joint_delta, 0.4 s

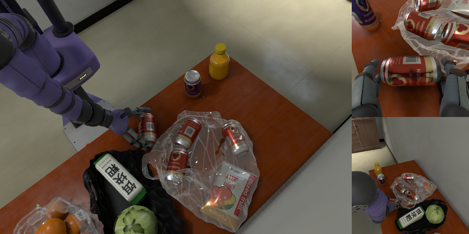R joints 11 52 13 135 -46 -40 73, 473 155 775, 39 59 -71, 83 -56 0, 126, tips 18 -74 147, 18 74 147, -18 74 147, -18 -74 147. Torso joints 531. Camera 922 28 1629, -42 25 -87, 64 76 -9

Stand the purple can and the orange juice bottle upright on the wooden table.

R539547500504465415469500t500501500i500500500m500500500r500501500
